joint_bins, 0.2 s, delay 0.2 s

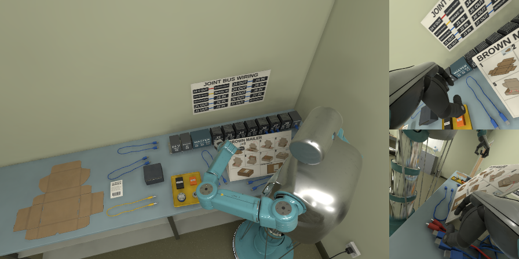R joints -42 17 38 80 95 -83 -100, 53 -370 58, -3 41 -91, 76 61 25, 16, tips 17 25 107, 17 69 108, 6 43 74. L joints 77 17 -93 100 44 -64 61, 454 -37 293, 0 0 -100, -85 52 0, 16, tips 17 -25 106, 17 -69 108, 6 -44 75. Torso joints 532. Base. Camera 72 660 1492, 40 -49 -78, -82 -58 -5

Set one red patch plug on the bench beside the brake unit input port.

128 128 128 127 128 128 128 43 128 128 128 128 128 128 128 128 128 128 128 128 128 128 128 128 43 128 128 128 128 128 128 128 128 128 128 128 128 128
